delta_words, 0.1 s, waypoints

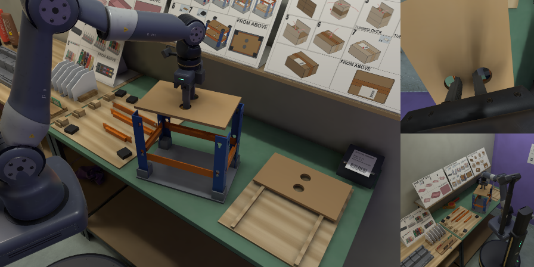R -26 527 828, -1 100 0, 35 1 94, 24. Base. Camera 817, 1 62 79, 100 -2 0

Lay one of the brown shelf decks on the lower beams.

R down 4 close 23 B500500500
